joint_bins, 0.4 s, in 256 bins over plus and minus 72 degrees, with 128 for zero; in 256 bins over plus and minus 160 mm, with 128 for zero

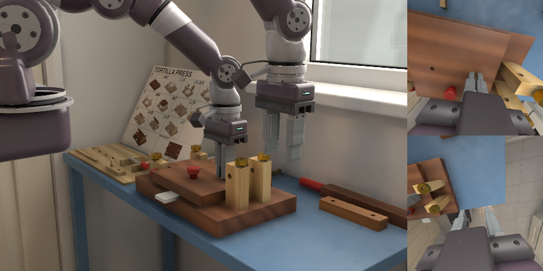R joints 21 26 29 87 0 38 -21, 448 -334 191, 0 1 -100, 0 -100 -1, 42. L joints -36 63 19 49 0 49 35, 491 -122 87, -1 0 -100, 0 -100 0, 7. Torso joints 762. Base. Camera -123 -876 409, 58 78 -24, 80 -59 -1

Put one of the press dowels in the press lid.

128 128 128 128 128 128 128 115 128 129 128 128 128 128 128 0 128 128 128 128
